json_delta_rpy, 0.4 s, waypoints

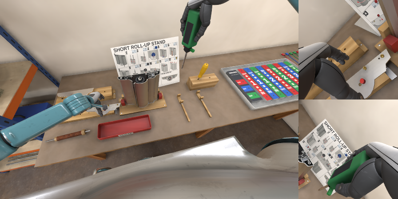R 471 -253 427, 0 0 -100, 95 31 0, 36, tips 15 20 124, 24 71 125, 6 71 125. L 491 175 74, 1 0 -100, -100 4 -1, 96, tips 16 10 124, 24 -105 125, 6 -103 125. Base. Camera 119 -17 623, 53 -13 -84, -24 -97 0

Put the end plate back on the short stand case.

{"right": {"position": {"x": -0.4, "y": 0.1, "z": 0.9}, "grip": 0.22, "thumb": {"thumb_x": 2.3, "thumb_y": 30.9, "thumb_z": -9.9}, "index": {"index_x": -1.9, "index_y": -17.1, "index_z": -5.0}, "middle": {"middle_x": -0.6, "middle_y": -14.9, "middle_z": -5.1}}, "left": {"position": {"x": -1.7, "y": 2.4, "z": -9.5}, "rotation": {"roll": -0.1, "pitch": -0.5, "yaw": -0.5}, "grip": 0.86, "thumb": {"thumb_x": -0.4, "thumb_y": -8.2, "thumb_z": 1.0}, "index": {"index_x": 0.1, "index_y": 10.2, "index_z": 1.1}, "middle": {"middle_x": 0.0, "middle_y": 8.9, "middle_z": 0.0}}, "base": {"forward": 0.1, "left": 0.0, "turn_left": 0.0}}
